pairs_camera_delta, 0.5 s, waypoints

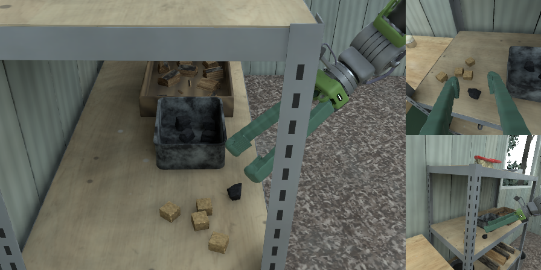R 83 44 855, -76 65 9, -36 -53 77, 66. Camera 605, 1 -83 -56

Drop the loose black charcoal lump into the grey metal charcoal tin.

position x=+34 y=+7 z=+20 rotation rx=+1.2 ry=+0.9 rz=-3.2
